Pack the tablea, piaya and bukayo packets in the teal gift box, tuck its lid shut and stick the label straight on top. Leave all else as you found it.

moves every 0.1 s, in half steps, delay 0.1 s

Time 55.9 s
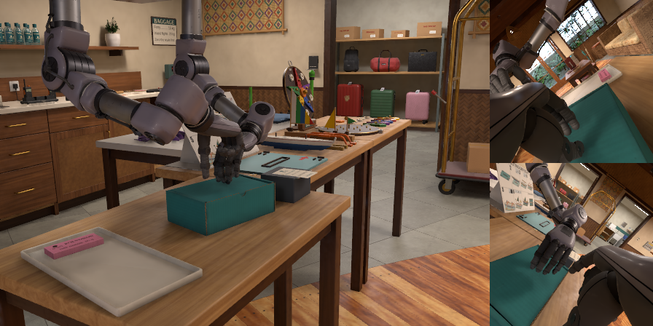C513 R484558507509596525557475578070t515489623i526604625m505543577r489539572l473537567e401505511 L484576542481593467550538578016t515469624i522437625m505437625r488436622l468436609e457507622

Rm500500497r500501494l500499494 Lt498510502
Rt500501500i499494501l500500497 L500502503
Rt500505501i499490501 L503480503t498511502
Rt500508501i499488501 L507456504
Rt500510501i499489500 L515442505t500498499
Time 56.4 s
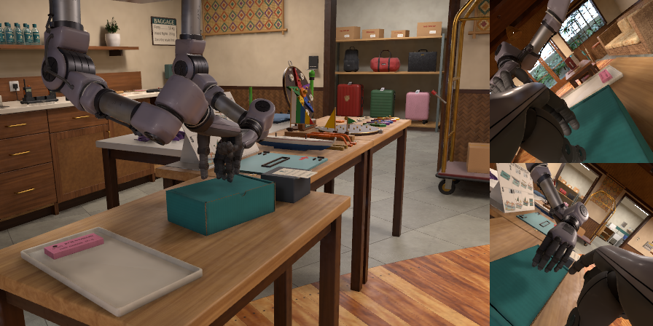C513 R484558507509596525557475578062t515492624i525595625m505543574r489540566l473537560e401506511 L485571543481593467550538578026t513478626i522437625m505437625r488436622l468436609e456507623

Rt500511500i499489500 L523442503t501492499
Rt500511500i499489500 L517466503
Rt500511500i499489500 Lt501495499
Rt500511500i499489500
Rt500512500i499489500
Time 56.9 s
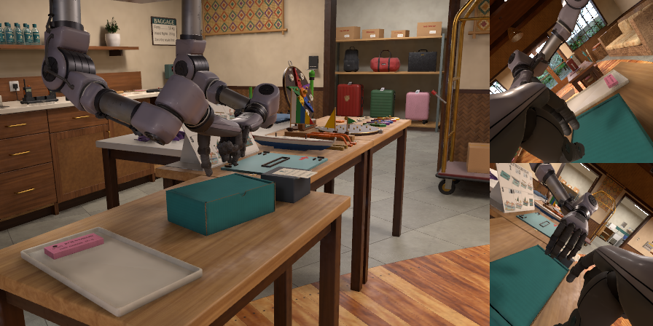C513 R483558507509596525557475578037t515509624i523578625m505543574r489540566l473537560e401505511 L488564543481593467550538578018t515470625i522437625m505437625r488436622l468436609e456507625

Rt500511500i500495500 L500500500
Rt500509500i500496500
Rt500498500
Rt500502500i499492499m500500498r500500499l500500499
Rt499500500i500499500m500501500r500500501
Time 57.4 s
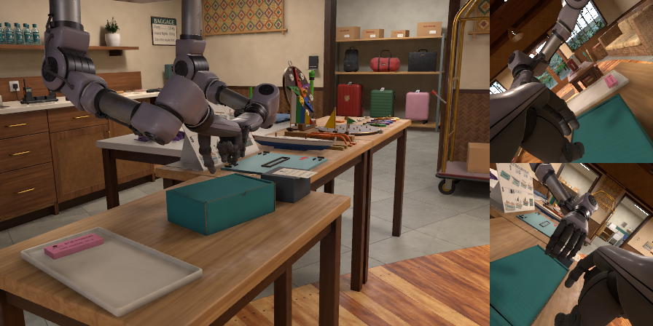C513 R484558507509596525557475578025t515517624i523570625m505543574r489540566l473537560e401505511 L488563543481593467550538578018t515470624i522437625m505437625r488436622l468436609e456507625

Rt500505500m500500501r500500501
Rt500503500i500500501m500500501r500500501 B500500501
Rt500501500i500501500l500500501 B501499504
Rt500501500i500501500 B502498509
Rt500501500 B503497516
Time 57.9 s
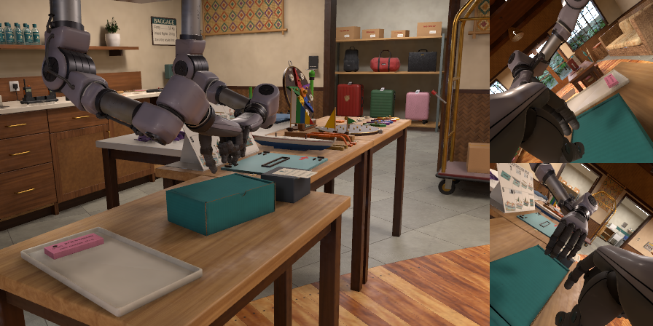C513 R485558507509596525556475579021t515521624i522570625m505544574r489540567l473537560e402505510 L489564544481593467549538578018t515470624i522437625m505437625r488436622l468436609e456507625

B504496523
B504495529
R500500500 B505494534
B507492539
B508491545
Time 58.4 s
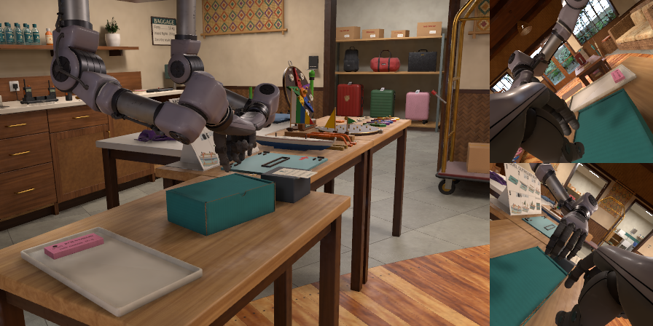C513 R492558511506596526548475584020t515522624i523571625m505544574r489540567l473537560e408505506 L492564547484592465541538583018t515470624i522437625m505437625r488436622l468436609e452507625

B509491550
B509491554
B510489560
B511488565
B512488567
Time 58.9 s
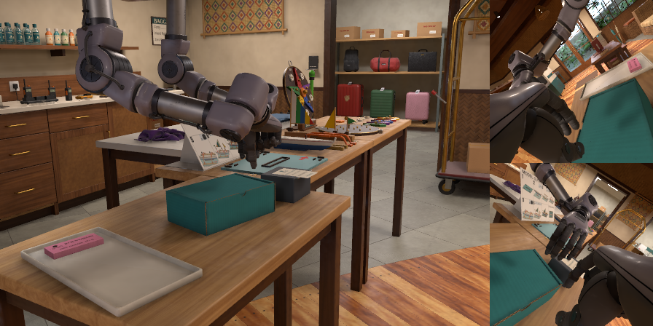C513 R507558519501596526529475592020t515522624i523571625m505544574r489540567l473537560e425505497 L500564554492592463523538590018t515470624i522437625m505437625r488436622l468436609e445507622

B512488570
B513487575
B514486578
B514486579
B514486580
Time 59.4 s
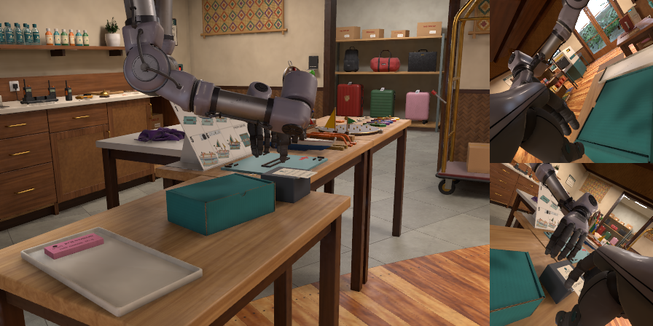C513 R523558534493597525502475597020t515522624i523571625m505544574r489540567l473537560e451505491 L507563567503592462497538592018t515470624i522437625m505437625r488436622l468436609e435507617

B515485583
B515485584
B515485584
B515485586
B515486584
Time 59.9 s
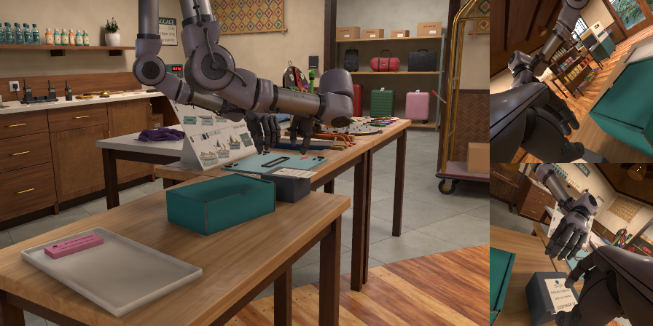C513 R536558557486596522471475592020t515522624i523571625m505544574r489540567l473537560e480505492 L510564582515592465468538587018t515470624i522437625m505437625r488436622l468436609e426507607

B514486581
B514486580
B514485581
B514486578
B513487574
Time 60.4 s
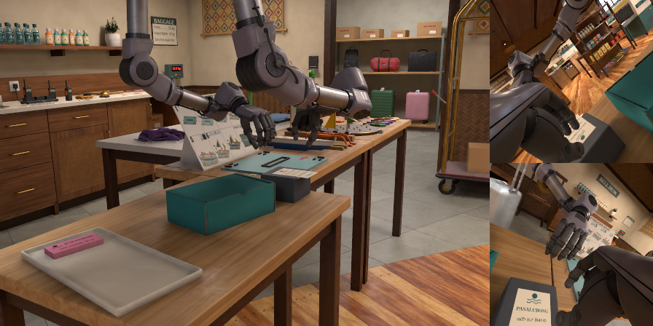C513 R541558582480597516444475579020t515522624i523571625m505544574r489540567l473537560e508505503 L508563598525592471443538573018t515470624i522437625m505437625r488436622l468436609e421507595

B512487572
B512488570
B512488566
B511489560
B510490557
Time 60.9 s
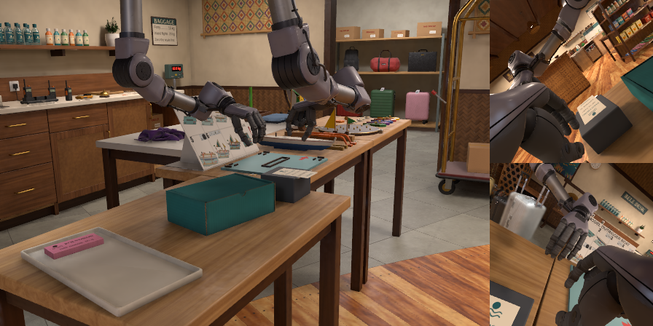C513 R539558604476596510425475562020t515522624i523571625m505544574r489540567l473537560e528505520 L503563611532592479426538555018t515470624i522437625m505437625r488436622l468436609e419507585

B509491553
B508491547
B507492541
B506493536
B505495531
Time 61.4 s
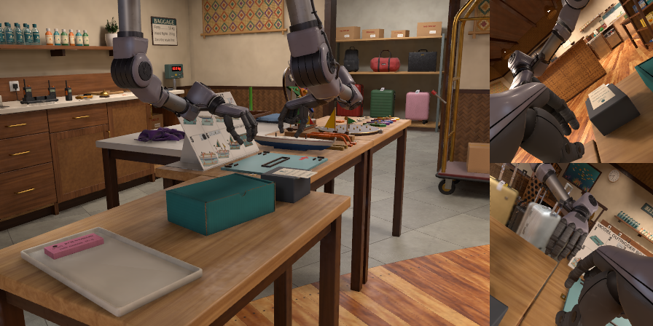C513 R534558619474596505415475546020t515522624i523571625m505544574r489540567l473537560e541505536 L497564618535592485416538539018t515470624i522437625m505437625r488436622l468436609e421507576

B504496525
B503497518
B502497512
B501498507
B499499504
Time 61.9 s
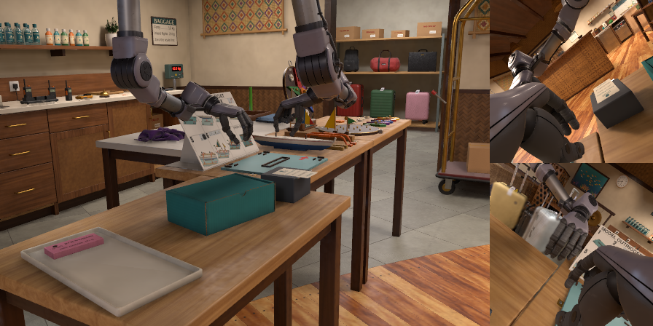C513 R531558623474596504412475540020t515522624i523571625m505544574r489540567l473537560e544505541 L495564621536592488414538534018t515470624i522437625m505437625r488436622l468436609e421507573

B496497507
B492493514
B488489523
B484485531
B481481538
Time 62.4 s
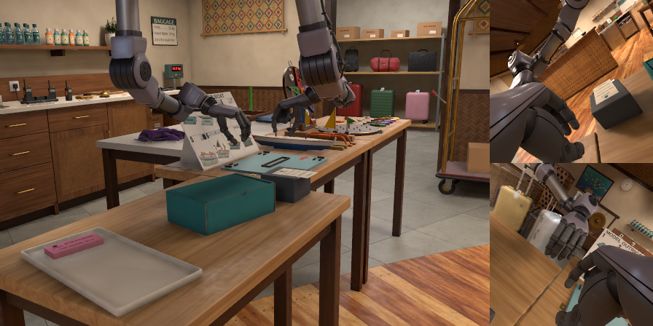C513 R529558621474596502410475535020t515522624i523571625m505544574r489540567l473537560e546505541 L493563617537592490412538529018t515470624i522437625m505437625r488436622l468436609e422507567

B477477545
L501500499 B474474552
B471471558
B469469562
B466466567
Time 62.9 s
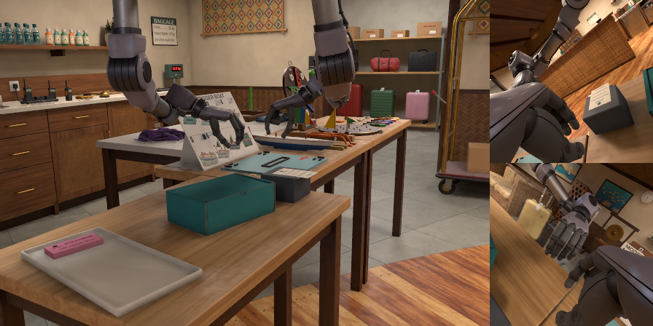C513 R523558614474596497405475517020t515522624i523571625m505544574r489540567l473537560e554505538 L488563602538592497408538512018t515470624i522437625m505437625r488436622l468436609e427507541

B465463570
B463460576
B462460577
B461459580
B460458581
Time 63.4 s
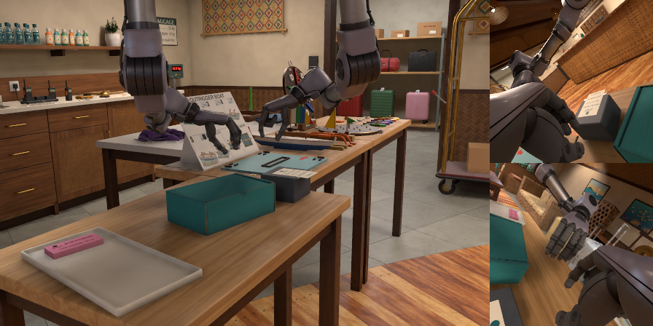C513 R517558600476596490404475490020t515522624i523571625m505544574r489540567l473537560e568505536 L487563579537592508409538486018t515470624i522437625m505437625r488436622l468436609e445507505

B460458581
B460458583
B460458583
B461460578
B462460576
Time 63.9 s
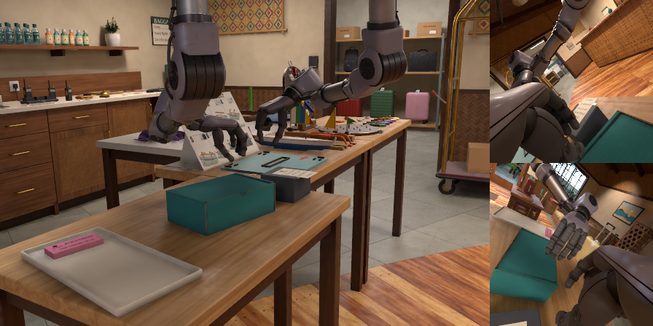C513 R515558582481596482413475458020t515522624i523571625m505544574r489540567l473537560e586505540 L494563553533592520419538456018t515470624i522437625m505437625r488436622l468436609e483507465

B463461575
B466465569
B467467566
B470469561
B473472555
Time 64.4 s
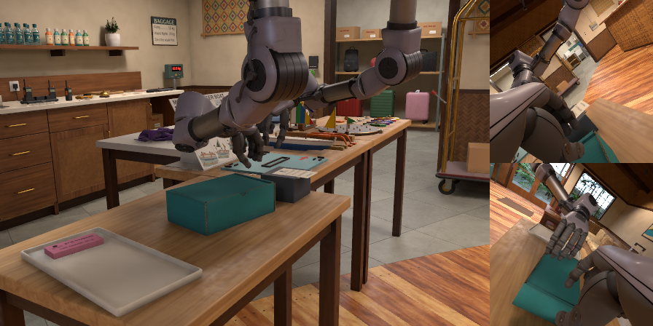C513 R518558570485596478425475438020t515522624i523571625m505544574r489540567l473537560e596505545 L504563536527592527432538437018t515470624i522437625m505437625r488436622l468436609e511507450

B475475549
B478479543
B482484534
B486486528
B490490521
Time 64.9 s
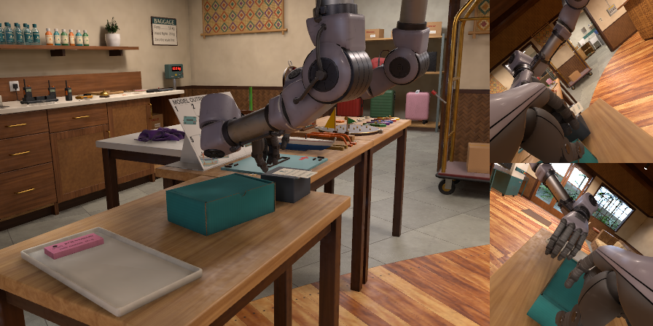C513 R521558562489596476437475427020t515522624i523571625m505544574r489540567l473537560e603505551 L513563526522592531443538427018t515470624i522437625m505437625r488436622l468436609e536507442

B494494513
hold
hold
hold
R511506500510494510500 L493500501499500501500t500499500i500501500m500501500r500501500l500501500 B500500501
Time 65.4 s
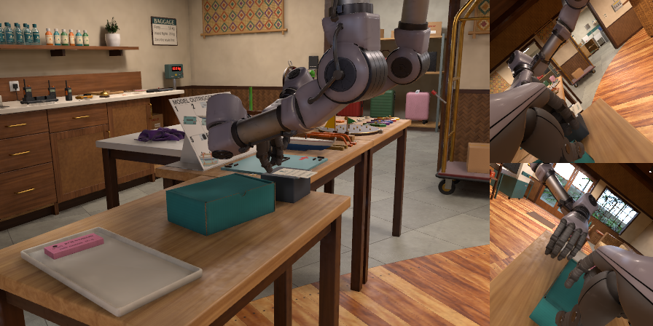C513 R522558561490596476439475425020t515522624i523571625m505544574r489540567l473537560e604505552 L515563525521593532445538425018t515470624i522437625m505437625r488436622l468436609e542507441

R524514499522488520500 L486502500497502503500
R535524500532484528500 L479502501497504503500
R541528500537482534500 L474502502496504504500
R545528501540480534500 L470502503496504504500
R547528500543478534500 L465502503494504505500
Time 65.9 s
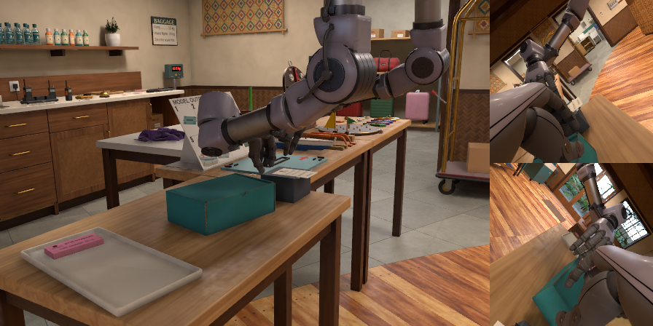C513 R530564562466594501457485411020t515522624i523571625m505544574r489540567l473537560e619505546 L509564525519594528442534426016t515469624i522438625m505438625r488437622l468436609e537507443

R542526498541480532500 L459502503493504507500
R541526500542480530500 L457502504493504507500
R541526500543480525500 L457502504491504505500
R540524501545482524500 L456502503491506505500
R537522501543484522500 L458500502493506507500
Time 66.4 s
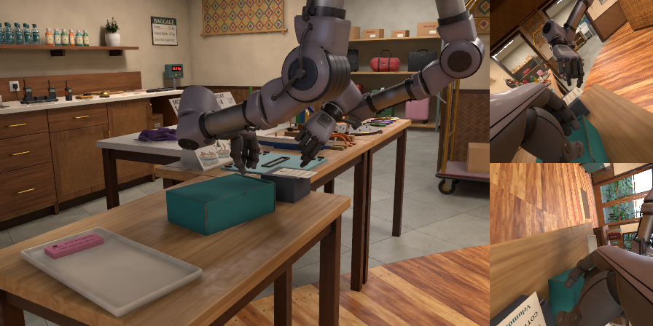C513 R540570563442578524475511404020t515522624i523571625m505544574r489540567l473537560e633501540 L498565525515597521438526426016t515469624i522438625m505438625r488437622l468436609e528507446

R535522500540484520500 L458500502491504508500
R533522500541486517500 L457502504491504508500
R530520502542486515500 L457502504493504507500
R527520502541488511500 L456500503493504507500
R525518501541488508500 L458500502490504507500
